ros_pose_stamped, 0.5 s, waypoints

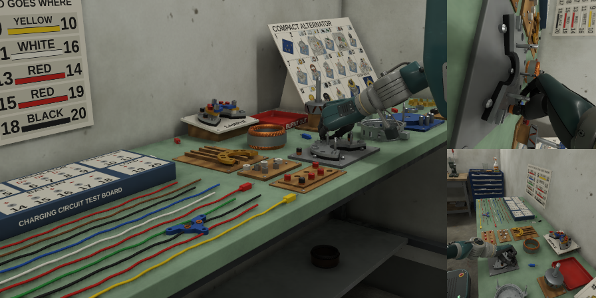R 543 -370 17, 58 -48 -66, 64 77 0, 1, tips 16 36 124, 16 60 126, 6 44 68, -10 41 61, -21 40 55. Base. Camera -178 815 368, 66 -71 -27, -74 -67 -4
pose: {position: {x: 0.5430, y: -0.3697, z: 0.0167}, orientation: {x: 0.311, y: 0.856, z: -0.143, w: 0.388}}
gripper: {position: 0.0011}
thumb: {thumb_x: 0.0165, thumb_y: 0.0357, thumb_z: 0.1244}
index: {index_x: 0.0157, index_y: 0.0601, index_z: 0.1256}
middle: {middle_x: 0.0065, middle_y: 0.0435, middle_z: 0.0684}
ring: {ring_x: -0.0096, ring_y: 0.0407, ring_z: 0.0606}
little: {little_x: -0.0213, little_y: 0.0400, little_z: 0.0552}
base: {forward: 0.0000, left: 0.0000, turn_left: 0.000}

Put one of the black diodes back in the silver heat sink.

pose: {position: {x: 0.5426, y: -0.3697, z: 0.0163}, orientation: {x: 0.311, y: 0.856, z: -0.142, w: 0.387}}
gripper: {position: 0.0064}
thumb: {thumb_x: 0.0172, thumb_y: 0.0315, thumb_z: 0.1245}
index: {index_x: 0.0156, index_y: 0.0642, index_z: 0.1257}
middle: {middle_x: 0.0064, middle_y: 0.0435, middle_z: 0.0685}
ring: {ring_x: -0.0096, ring_y: 0.0408, ring_z: 0.0603}
little: {little_x: -0.0210, little_y: 0.0395, little_z: 0.0553}
base: {forward: 0.0001, left: 0.0001, turn_left: 0.000}
